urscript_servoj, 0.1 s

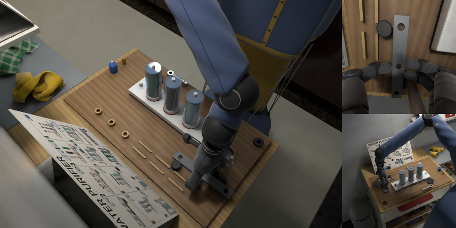R joints 115 -1 -127 93 -51 23 5, 752 149 18, 0 0 -100, -100 3 0, 29, tips 0 -28 158, 15 24 160, -15 24 159. Torso joints 575. Camera 1069 230 760, -48 -32 -82, -60 80 4
servoj([2.0134, -0.0201, -2.2203, 1.6162, -0.8955, 0.4051, 0.0947])
rq_move(206)
set_thumb([0.000, -0.028, 0.158])
set_index([0.015, 0.024, 0.160])
set_middle([-0.015, 0.024, 0.159])
set_torso([0.575])

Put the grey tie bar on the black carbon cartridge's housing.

servoj([2.0138, -0.0196, -2.2201, 1.6171, -0.8954, 0.4045, 0.0953])
rq_move(197)
set_thumb([0.000, -0.030, 0.158])
set_index([0.015, 0.027, 0.159])
set_middle([-0.015, 0.027, 0.159])
